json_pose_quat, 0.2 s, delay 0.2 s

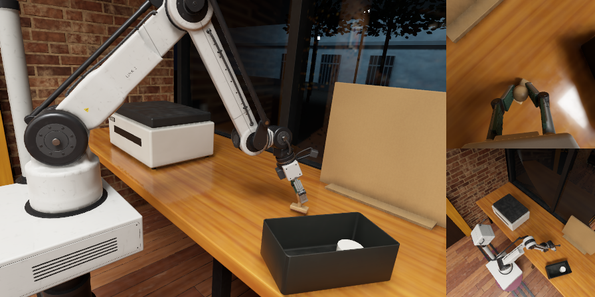R 717 -263 62, 38 -26 -89, -57 -82 0, 23. Base. Camera -112 -776 519, 63 72 -30, 76 -64 5
{"arm": {"position": [0.717, -0.263, 0.062], "rotation": [0.071, 0.927, -0.292, 0.226], "gripper": 0.023}, "base": [0.000, 0.000, 0.000]}

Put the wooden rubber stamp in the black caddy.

{"arm": {"position": [0.666, -0.300, 0.159], "rotation": [0.072, 0.925, -0.298, 0.224], "gripper": 0.000}}
